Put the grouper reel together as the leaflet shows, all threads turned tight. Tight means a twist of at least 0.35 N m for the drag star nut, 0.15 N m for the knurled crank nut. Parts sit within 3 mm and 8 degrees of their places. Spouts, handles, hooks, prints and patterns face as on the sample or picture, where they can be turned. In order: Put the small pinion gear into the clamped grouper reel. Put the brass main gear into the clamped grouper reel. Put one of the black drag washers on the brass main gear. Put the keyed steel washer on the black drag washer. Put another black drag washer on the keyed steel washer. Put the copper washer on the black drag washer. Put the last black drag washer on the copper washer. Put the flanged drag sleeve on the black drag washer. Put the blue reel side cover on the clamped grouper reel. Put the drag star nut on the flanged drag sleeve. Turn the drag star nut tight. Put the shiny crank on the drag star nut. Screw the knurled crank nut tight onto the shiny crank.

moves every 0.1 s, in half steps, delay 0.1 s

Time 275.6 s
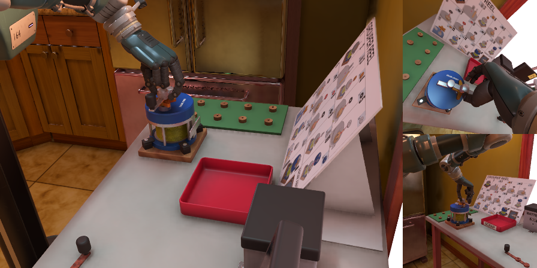C531 R474596459499600500590501456030t515525624i524570626m507571625r490540566l479539560e423520399

R520498512500500498500t511519495
R529500518500498498500
R537500516501496496500t513518495
R541500507501496496500
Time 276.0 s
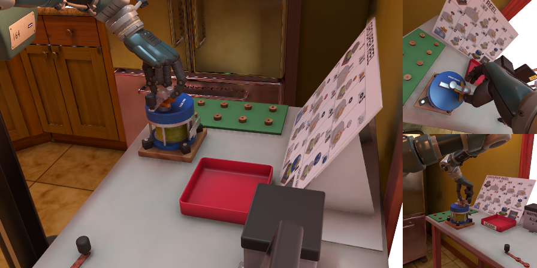C531 R476596461499600500591501458035t510520624i524570626m507571625r490540566l479539560e425520400

R540500496501496496500t517524495
R537500490501496496500t519528494
R528500484499496496500t520534493e484498488
R521500478499498496500t519538492e479500483
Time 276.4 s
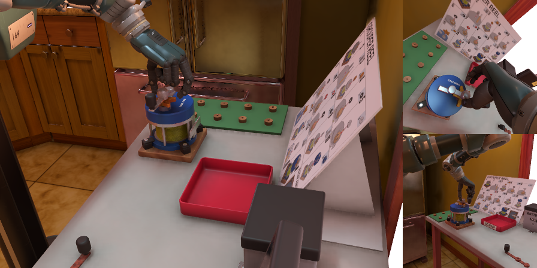C531 R479596459499600500593501463048t513508625i524570626m507571625r490540566l479539560e423520399

R512502480501498496500t516541491
R506502483501498496500
R509502479499498496500t509542490
R511500476499498496500t505541490
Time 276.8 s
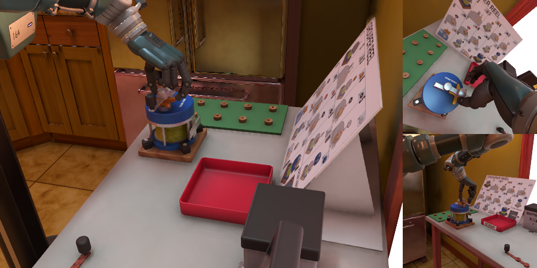C531 R478596456499600501594501467045t525510625i524570626m507571625r490540566l479539560e418521395

R499500487499498496500t501540490
R485500505498498498500t498541490
R485502523t496537490
R492500535498502498500t494530491
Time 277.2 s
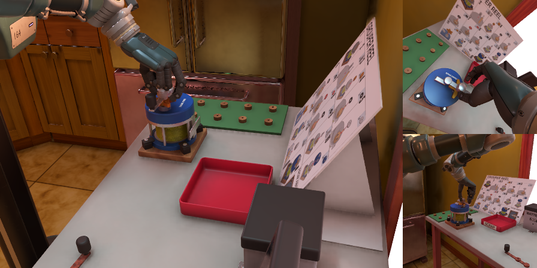C531 R473596458499600500595501470028t526527623i524570626m507571625r490540566l479539560e417522394

R500498527t494524492
R505496513t497519493
Rt500515495
Rt501512496
